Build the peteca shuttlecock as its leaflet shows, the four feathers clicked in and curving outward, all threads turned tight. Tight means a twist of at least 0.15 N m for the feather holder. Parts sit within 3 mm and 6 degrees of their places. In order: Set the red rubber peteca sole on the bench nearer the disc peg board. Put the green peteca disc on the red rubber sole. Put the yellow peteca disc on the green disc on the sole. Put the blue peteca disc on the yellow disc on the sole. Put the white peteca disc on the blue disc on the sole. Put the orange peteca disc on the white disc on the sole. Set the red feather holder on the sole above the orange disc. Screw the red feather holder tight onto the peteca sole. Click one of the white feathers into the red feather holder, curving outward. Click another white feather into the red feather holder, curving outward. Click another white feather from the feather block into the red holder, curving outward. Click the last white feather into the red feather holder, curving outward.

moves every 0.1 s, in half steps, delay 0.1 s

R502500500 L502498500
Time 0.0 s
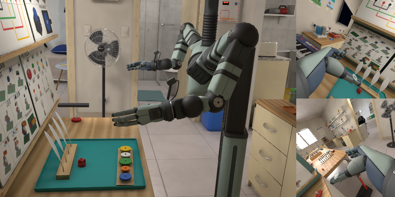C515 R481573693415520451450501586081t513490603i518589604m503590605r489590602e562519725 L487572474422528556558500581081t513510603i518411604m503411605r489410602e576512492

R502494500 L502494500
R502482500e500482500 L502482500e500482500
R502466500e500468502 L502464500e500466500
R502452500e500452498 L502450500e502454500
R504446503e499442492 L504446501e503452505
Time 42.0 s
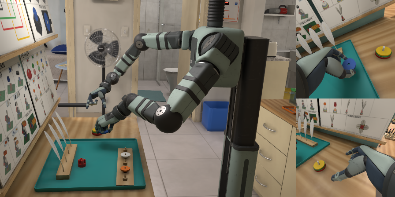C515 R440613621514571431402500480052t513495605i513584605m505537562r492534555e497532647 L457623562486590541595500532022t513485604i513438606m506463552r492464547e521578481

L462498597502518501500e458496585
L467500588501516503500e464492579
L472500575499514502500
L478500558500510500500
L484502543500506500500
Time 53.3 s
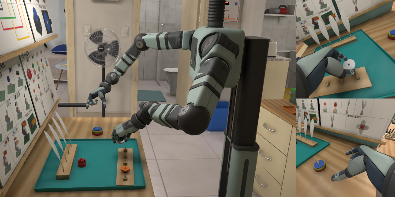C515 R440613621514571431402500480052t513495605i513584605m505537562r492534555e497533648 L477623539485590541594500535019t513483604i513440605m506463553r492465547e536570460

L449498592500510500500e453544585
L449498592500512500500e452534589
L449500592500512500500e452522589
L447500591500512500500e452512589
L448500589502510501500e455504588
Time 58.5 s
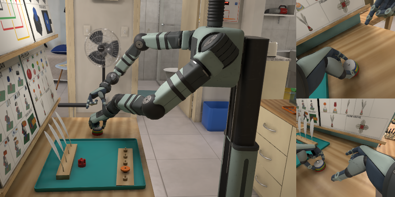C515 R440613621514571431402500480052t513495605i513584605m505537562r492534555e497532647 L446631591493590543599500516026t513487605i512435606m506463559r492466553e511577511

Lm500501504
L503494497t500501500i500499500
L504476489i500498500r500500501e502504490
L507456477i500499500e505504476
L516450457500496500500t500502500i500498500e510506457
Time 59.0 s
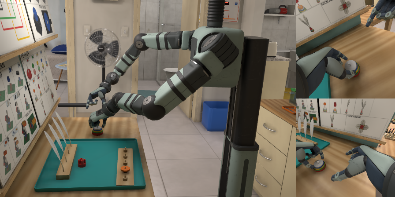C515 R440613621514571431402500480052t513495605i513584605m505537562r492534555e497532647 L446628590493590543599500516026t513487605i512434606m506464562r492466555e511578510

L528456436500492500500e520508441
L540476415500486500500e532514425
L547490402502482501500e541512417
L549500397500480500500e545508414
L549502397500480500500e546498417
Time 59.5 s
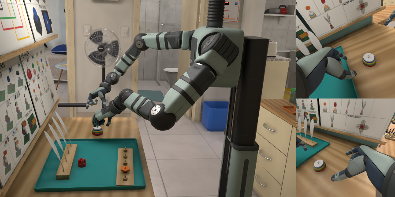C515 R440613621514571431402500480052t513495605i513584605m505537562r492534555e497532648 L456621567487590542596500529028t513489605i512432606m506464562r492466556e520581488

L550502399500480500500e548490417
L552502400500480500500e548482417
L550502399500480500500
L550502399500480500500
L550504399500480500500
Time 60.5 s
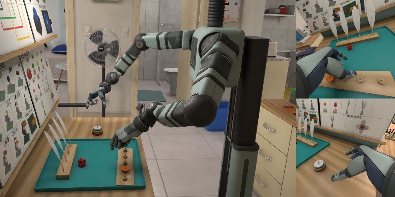C515 R440613621514571431402500480052t513495605i513584605m505537562r492534555e497532648 L480622516474590535580500560028t513489605i512432606m506464562r492466556e540561451

L545502414500484500500
L540500427500484500500t500499500i500501500
L532500442500486500500
L523500455500490500500
L517502470500494500500
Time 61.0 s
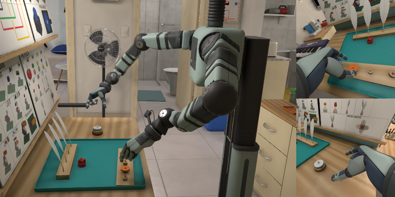C515 R440613621514571431402500480052t513495605i513584605m505537562r492534555e497533648 L489622496469590532571500570027t513488605i512433606m506464562r492466556e550549443

L511500483
L507500492
hold
hold
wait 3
L503500503
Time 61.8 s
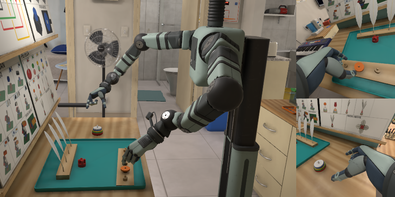C515 R440613621514571431402500480052t513495605i513584605m505537562r492534555e497533648 L491622492469590531570500571027t513488605i512433606m506464562r492466556e553546442

hold
hold
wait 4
L494512511
L487526519e484538515
L483534522500498500500
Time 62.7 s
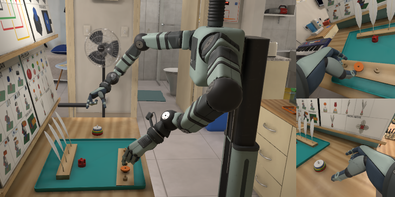C515 R440613621514571431402500480052t513495605i513584605m505537562r492534555e497533648 L490624494468590531570500571027t513488605i512433606m506464562r492466556e551550443

L485536518t500498500i500502500
L489532513i500503500
L495528507t500493499i501507499m500500499r500500499
L501516503t500498500i500502500m500499500r499500500
Lr499500500
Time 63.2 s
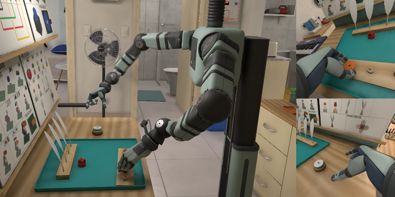C515 R440613621514571431402500480052t513495605i513584605m505537562r492534555e497533648 L486633497468590531570500572021t513484604i513438605m506464562r492466555e548557446

Lr500500501
Lt500499500i500502500r501500500
Lt500495500i500506500
hold
Lt500495500i500506500
Lt500497499i501505499
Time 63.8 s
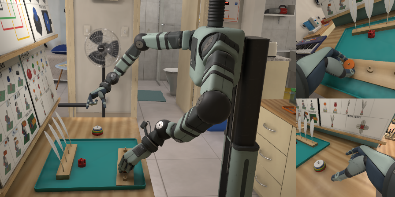C515 R440613621514571431402500480052t513495605i513584605m505537562r492534555e497533648 L487633497468590531570500572018t513482605i512440606m506463562r492466555e548557446

Lt500493499i501509498m500500498r500500498
Lt501488497i502512496m500500497
Lr500500497
Lt501486497i502511497m500500497
Lr500500498
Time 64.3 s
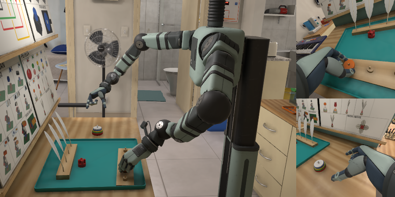C515 R440613621514571431402500480052t513495605i513584605m505537562r492534555e497533648 L487633497468590531570500572017t513482604i513443605m506463560r492466553e548557446

Lt501487497m500500497r500500498
hold
Li501512497m500500497r500500498
L502496501
L501478503m500500498r500500498
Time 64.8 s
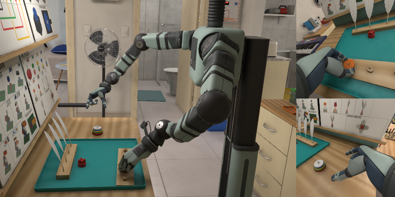C515 R440613621514571431402500480052t513495605i513584605m505537562r492534555e497533648 L487633497468590531570500572016t513481604i513442605m506463555r492466550e548557446

L499462508500502500500
L491460531500506500500m500499498r500499498
L480466554499510502500
L470472576499514502500e468532524
L465478589500516500500e465540532
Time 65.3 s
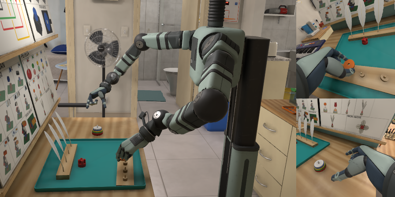C515 R440613621514571431402500480052t513495605i513584605m505537562r492534555e497533648 L483625505469590532573500568017t513481604i513442605m506462553r492465547e545555446

L464484596500518500500r499499500e462548539
L462488597500520500500e465556549
L461496599500522500500e469564559
L460500601500522500500e470566568
L460502601500522500500e468562575
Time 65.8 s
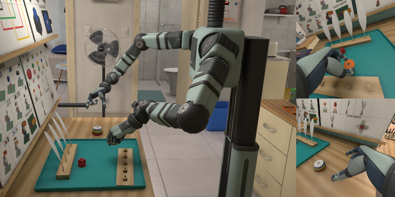C515 R440613621514571431402500480052t513495605i513584605m505537562r492534555e497533648 L472622530476590537584500554017t513481604i513442605m506462553r491464547e536568458

L459500600500522500500e464552580
L459500600500522500500e461542582
L458500602499522502500e460532585
L458500602499522502500
L459498600500522500500
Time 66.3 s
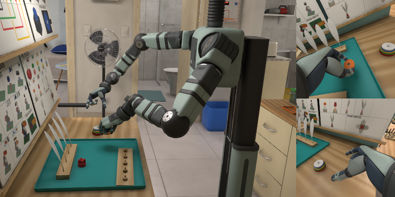C515 R440613621514571431402500480052t513495605i513584605m505537562r492534555e497532647 L461623557484590541593500537017t513481604i513442605m506462553r491464547e527581478

L460498596500520500500
L461498594500520500500
L464498585499518502500e463492576
L469500572502516501500
L477502556502510501500
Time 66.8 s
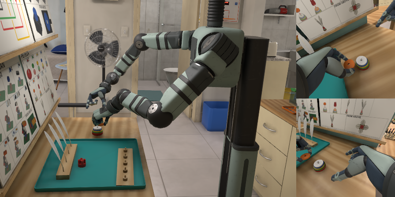C515 R440613621514571431402500480052t513495605i513584605m505537562r492534555e497532647 L451623582491590542598500519017t513481604i513442605m506462553r491464547e516581500

L482504542500506500500
L490504528
L494504517
L498500506
hold
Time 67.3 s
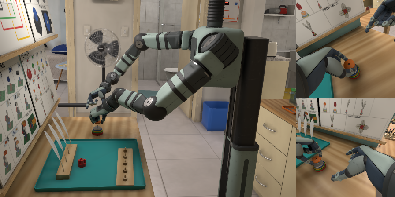C515 R440613621514571431402500480052t513495605i513584605m505537562r492534555e497532647 L446625591494590543599500515017t513481604i513442605m506462553r491464547e512579510

hold
hold
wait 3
L502498494
hold
hold
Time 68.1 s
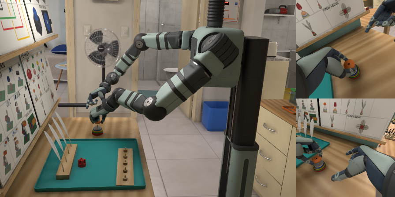C515 R440613621514571431402500480052t513495605i513584605m505537562r492534555e497532647 L446625591493590543599500515017t513481604i513442605m506462553r491464547e512579510

hold
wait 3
L501506498
L501512498
L501514498
L501510498
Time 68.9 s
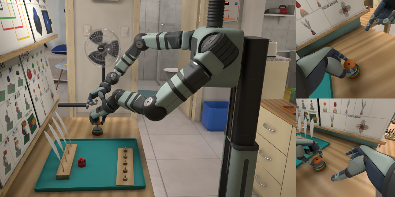C515 R440613621514571431402500480052t513495605i513584605m505537562r492534555e497532647 L446627591493590543599500515017t513481604i513442605m506462553r491464547e512579510

L503510499
L503508499
hold
L503500499
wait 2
L501504496
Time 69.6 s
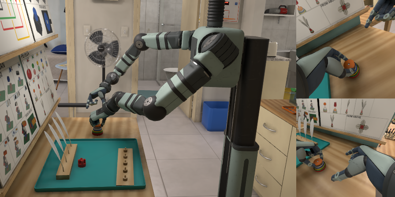C515 R440613621514571431402500480052t513495605i513584605m505537562r492534555e497532647 L446629591493590543599500515017t513481604i513442605m506462553r491464547e512579511

L501510498t502491498i501509498
L501508498t500497500i500503500
L503502499t499500500i500499500
Lt499500500
Lt499500500i500499500
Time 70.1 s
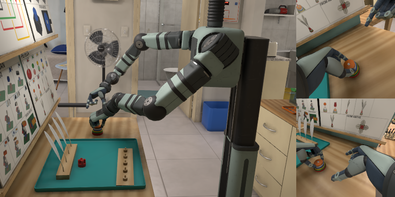C515 R440613621514571431402500480052t513495605i513584605m505537562r492534555e497532647 L446630591493590543599500516018t513483605i513441605m506462553r491464547e512579511

Lt500501500i500499500
Lt500502500i500498500
hold
Lt499502500
hold
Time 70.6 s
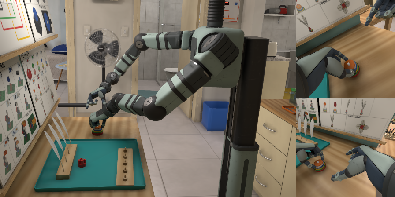C515 R440613621514571431402500480052t513495605i513584605m505537562r492534555e497532647 L446630591493590543599500515022t513485605i513438605m506462553r491464547e512579511

hold
Lt500499500
Lm500500501r500500501
Li500499500m500501504r500501504
Lm500501504
Lm500501503
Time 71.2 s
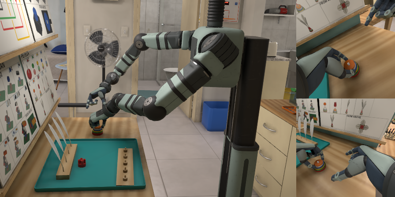C515 R440613621514571431402500480052t513495605i513584605m505537562r492534555e497532647 L446630591493590543599500515022t513485605i513438605m506463555r491465550e512579511

L503496497t500501500i500499500
L503478491i500498500m500500501e505504493
L505458481i500499500m500500502r500501502
L503450456497502501500t500502500i500498500m500500504r500501503
L502454432493506502500t500502500i500498500
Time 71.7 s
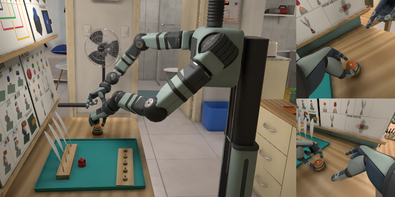C515 R440613621514571431402500480052t513495605i513584605m505537562r492534555e497532647 L447626589493590543599500515023t513485605i513436605m506463558r491466552e512579509

L499472410487508500500m500500503r501500502e511500442
L499490395483510500500e514500439
L497502388481512499500r500500501e514492435
L497502388483512500500e504474427
L499502389483512500500e502464426
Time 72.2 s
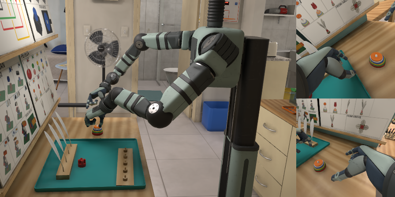C515 R440613621514571431402500480052t513495605i513584605m505537562r492534555e497532647 L446621566496595532600502508026t513487605i513434605m506463562r492466555e515579493

L497504388481512499500t500501500e499456427
R506508485 L497504388481512499500e502454430
R510522467i500499500 L497502388481510499500e511460436
R513532454 L499502389483512500500e518468445
R514538450i500499500 L498502390483512500500e521470450
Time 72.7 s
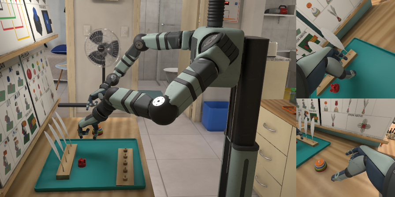C515 R441615618515571431402500480052t513495605i513583605m505537562r492534555e496533646 L445622536498599517600502497027t513488605i513434605m506463562r491466555e517568474

R513538447499500502500t500501500 L498504401483510500500e518474458
R513538449i500499500 L498502414485508499500e514476467
R512534455t500502501i500497501 L498502431489506500500e512482474
R511530459t500501500i500499500 L499500446491506501500e509486482
R509520471i500501500 L501500462494504500500
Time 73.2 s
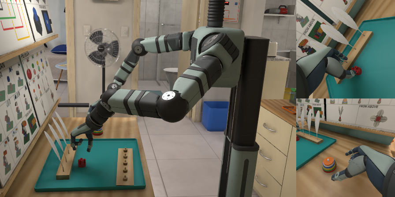C515 R443625605514571431402500479050t513496605i513581605m505537562r492534555e494539639 L444623511499600504599501488027t513488605i513434605m506463562r491466555e522561462

R507512481t500500499 L501498475496502500500
R505506493i500501500 L502500490
hold
R502498501 L502498501
hold
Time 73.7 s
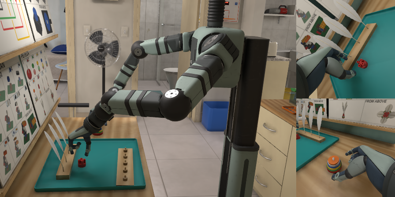C515 R444629601514571431402500480050t513497604i513582606m505537562r492534555e494541636 L444623505499600500599501486027t513488605i513434605m506463562r491466555e523560460

hold
hold
hold
R503498503 L503498503
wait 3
L502498501
hold
hold
R503508493t500503500i500497500 L505516515
